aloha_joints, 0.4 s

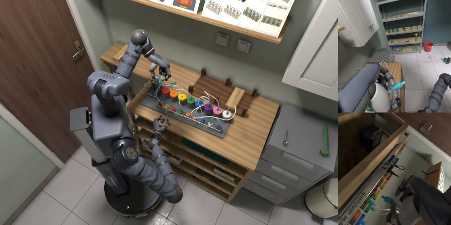R joints 43 33 -96 133 -33 -37 -15, 348 100 974, 88 46 -11, -46 88 -6, 10, tips 18 29 106, 18 65 108, 6 43 74, -10 40 66, -22 39 59. L joints 129 37 -58 107 115 -91 77, 318 36 1416, -15 -40 -91, -94 34 0, 2, tips 17 -34 106, 18 -57 108, 7 -45 63, -11 -44 55, -22 -42 50. Torso joints 721. Base. Camera 194 -706 2204, 12 57 -81, 97 -24 -3
[2.247, 0.645, -1.012, 1.869, 2.007, -1.593, 1.339, 0.02, 0.017, -0.034, 0.106, 0.018, -0.057, 0.108, 0.007, -0.045, 0.063, -0.011, -0.044, 0.055, -0.022, -0.042, 0.050, 0.759, 0.573, -1.678, 2.313, -0.571, -0.649, -0.268, 0.11, 0.018, 0.029, 0.106, 0.018, 0.065, 0.108, 0.006, 0.043, 0.074, -0.010, 0.040, 0.066, -0.022, 0.039, 0.059, 0.721, 0.000, 0.000, 0.000]

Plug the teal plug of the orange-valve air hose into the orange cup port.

[2.247, 0.645, -1.012, 1.868, 2.007, -1.593, 1.339, 0.00, 0.017, -0.041, 0.103, 0.021, -0.049, 0.103, 0.007, -0.045, 0.063, -0.011, -0.044, 0.055, -0.022, -0.042, 0.050, 0.780, 0.554, -1.662, 2.271, -0.539, -0.624, -0.255, 0.11, 0.018, 0.029, 0.106, 0.017, 0.065, 0.108, 0.006, 0.043, 0.075, -0.010, 0.041, 0.066, -0.022, 0.039, 0.060, 0.721, 0.000, 0.000, 0.000]
